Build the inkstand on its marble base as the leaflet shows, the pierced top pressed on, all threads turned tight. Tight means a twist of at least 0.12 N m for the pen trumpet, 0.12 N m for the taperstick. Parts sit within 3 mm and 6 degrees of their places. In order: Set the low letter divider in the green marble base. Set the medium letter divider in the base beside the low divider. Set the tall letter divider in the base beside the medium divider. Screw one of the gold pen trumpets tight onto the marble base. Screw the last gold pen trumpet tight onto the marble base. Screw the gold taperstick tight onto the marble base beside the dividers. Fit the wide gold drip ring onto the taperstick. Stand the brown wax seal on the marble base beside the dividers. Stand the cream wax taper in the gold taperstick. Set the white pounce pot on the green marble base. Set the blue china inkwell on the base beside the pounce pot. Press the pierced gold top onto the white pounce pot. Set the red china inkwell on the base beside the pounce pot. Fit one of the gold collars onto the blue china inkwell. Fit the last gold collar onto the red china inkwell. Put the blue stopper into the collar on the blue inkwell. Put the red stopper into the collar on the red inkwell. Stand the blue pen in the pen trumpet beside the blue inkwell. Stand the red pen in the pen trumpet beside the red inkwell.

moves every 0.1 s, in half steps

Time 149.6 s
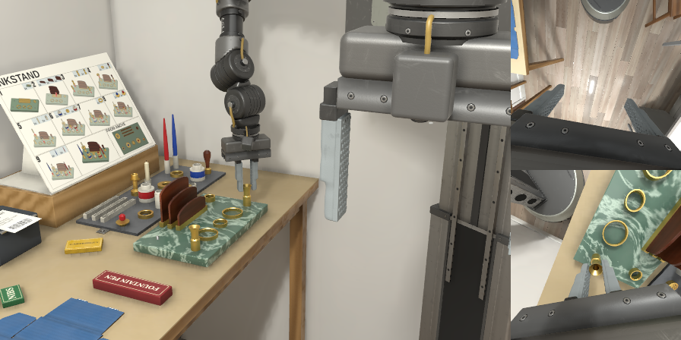C521 R491637579500600499404500474023e484516618 L525548337500600500589500455110e584466349

R502500500502594500500
R502500500500614500500
R502500500500616500500
R502500500500618500500
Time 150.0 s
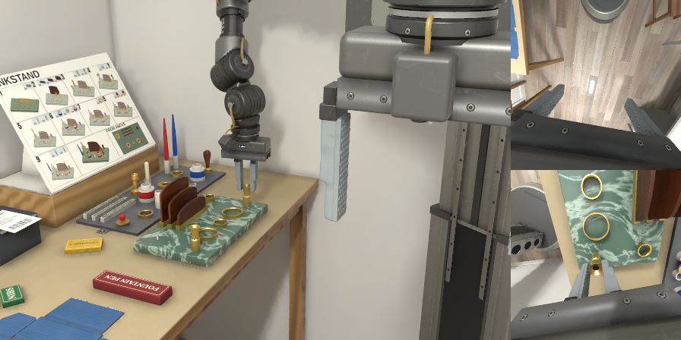C521 R491637579500600500409500541023e484517618 L525548337500600500589500455110e584466349

R502500500500616500500
R502500500500616500500
R502500500500616500500
R502500500500616500500
